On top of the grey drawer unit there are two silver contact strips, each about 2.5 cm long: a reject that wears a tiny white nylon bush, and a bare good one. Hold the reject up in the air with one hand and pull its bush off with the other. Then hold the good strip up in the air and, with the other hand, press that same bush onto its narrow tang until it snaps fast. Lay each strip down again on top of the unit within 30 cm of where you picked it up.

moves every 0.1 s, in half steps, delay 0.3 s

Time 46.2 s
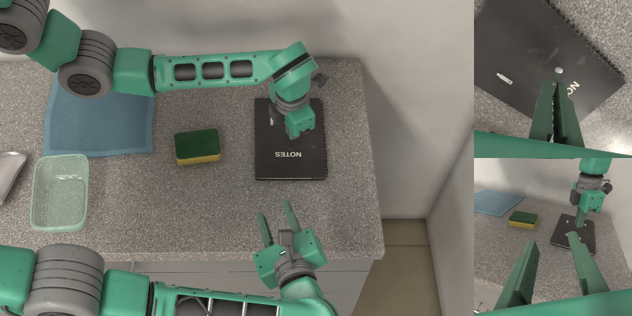C558 R510772398480524595588463528040e434725341 L525806456508600503542500409005e425745459

L500508500
L500504500500500500510
L500500500500500500505
hold
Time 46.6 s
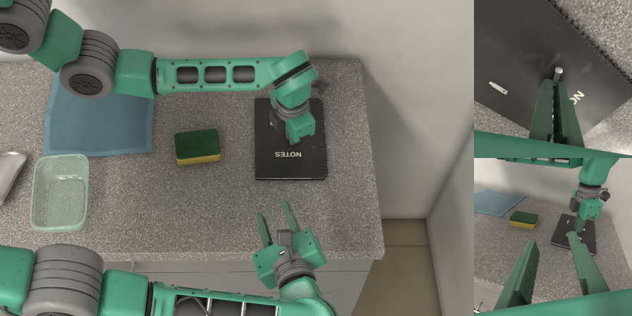C558 R510772398480524595588463528040e433725341 L525811457508600504542500409005e426745459

hold
hold
hold
hold
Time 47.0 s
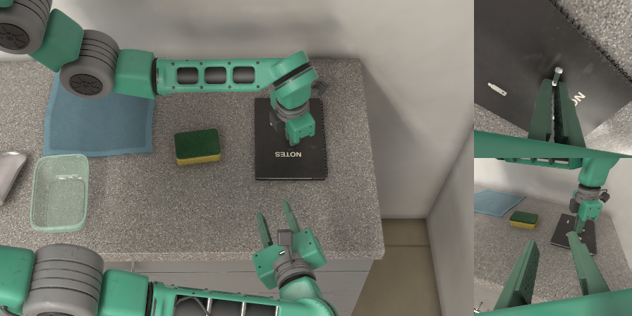C558 R510772398480524595588463528040e434725341 L525811457507600504542500409009e426745459

hold
R500500500500500500540 L499480499
R500500500500500500540 L497460500500500497540
R500500500500500500540 L492442503496504490540
R500500500500500500540 L482442507493510484540
R500500500500500500540 L473436510489514477540
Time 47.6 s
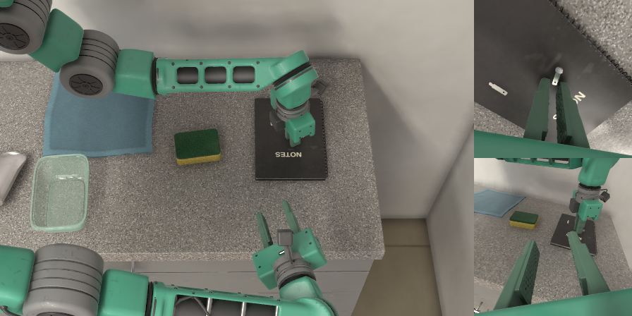C558 R510772398480524595588463528040e434725341 L525811457507600504542500409011e426745459

R500500500500500500540 L470434510487516473540
R500500500500500500539 L469430509487516470540
L469434509487516470540
L472442509488516475540
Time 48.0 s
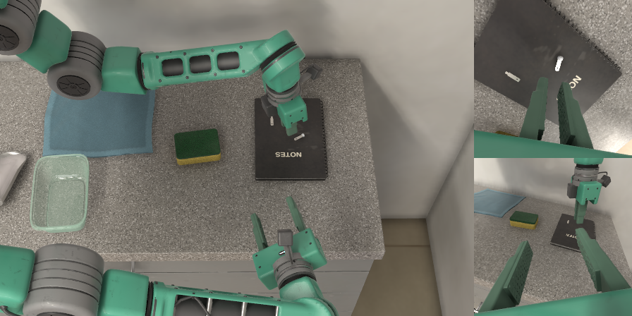C558 R510772398480524595588463528065e434725341 L522799457517599499537493407019e418748460

L479452507491512480540
L487470504496508487540
L496488501497504494540
hold
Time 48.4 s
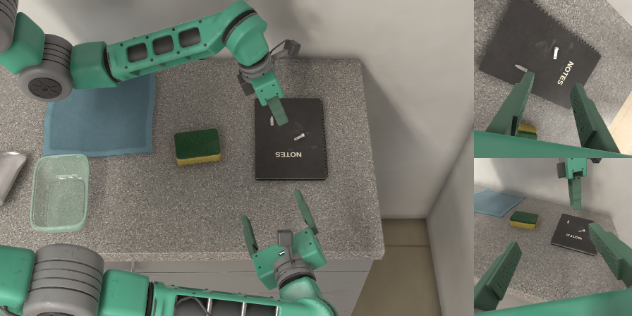C558 R510772398480524595588463528101e434725341 L516786459535593488524479405055e403751461

hold
hold
hold
hold
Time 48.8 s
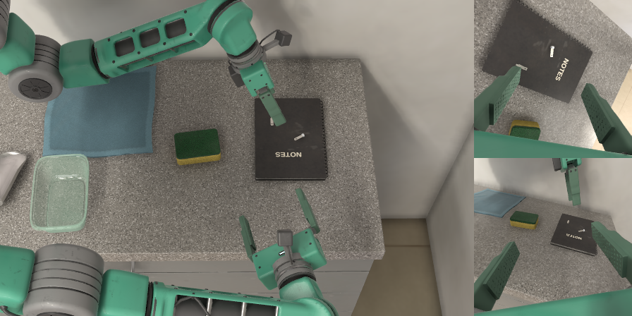C558 R510772398480524595588463528104e434725341 L515783460539591484519475405091e399751461

hold
hold
hold
hold
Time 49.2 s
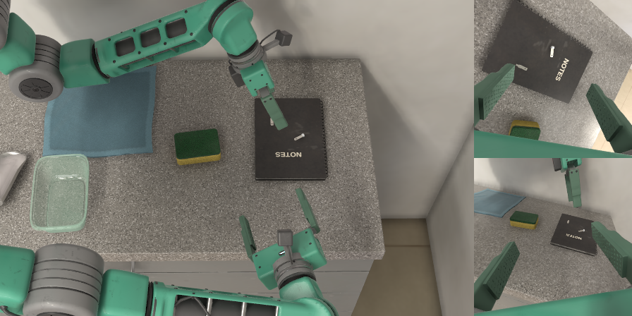C558 R510772398480524595588463528104e434725341 L515783460539591484519475405104e399751461

hold
hold
hold
hold
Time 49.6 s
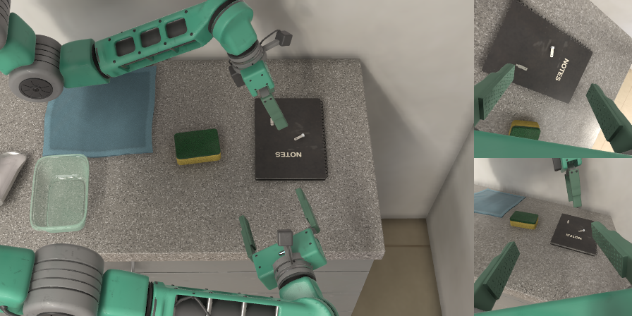C558 R510772398480524595588463528104e434725341 L515783460539591484519475405104e399751461

hold
hold
hold
hold
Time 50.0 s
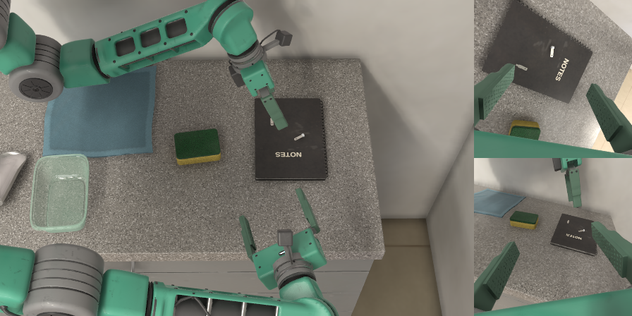C558 R510772398480524595588463528104e434725341 L515783460539591484519475405104e399751461

done
